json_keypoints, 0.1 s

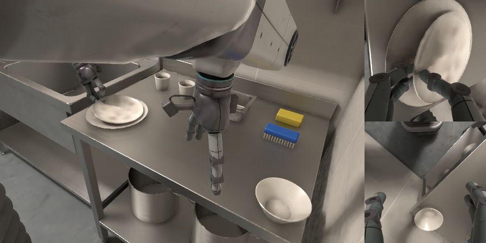R 566 9 235, 0 0 -100, 0 100 0, 126, tips 0 -75 146, 12 74 147, -12 74 147. L 328 610 49, 43 -36 -83, 63 -53 56, 0, tips 0 -1 141, 12 -17 146, -12 -15 146. Camera 430 -330 560, 21 80 -56, 97 -22 5
{"right": {"points": [566.7, 8.9, 355.4, 566.3, -64.4, 235.5, 566.5, 81.7, 235.2], "thumb": [0.0, -74.9, 145.6], "index": [11.5, 73.6, 146.7], "middle": [-11.5, 73.6, 146.7]}, "left": {"points": [276.4, 653.0, 148.9, 334.2, 604.3, 55.1, 321.5, 615.0, 43.9], "thumb": [0.0, -0.8, 141.5], "index": [11.5, -16.8, 146.3], "middle": [-11.5, -15.2, 146.4]}}

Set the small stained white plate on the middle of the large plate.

{"right": {"points": [566.7, 8.7, 355.1, 566.4, -64.5, 235.2, 566.5, 81.6, 235.0]}, "left": {"points": [282.5, 648.3, 147.0, 333.6, 604.6, 47.1, 320.3, 615.9, 37.4], "thumb": [0.0, -18.0, 129.9], "index": [11.5, -0.7, 139.1], "middle": [-11.5, 4.0, 138.2]}}
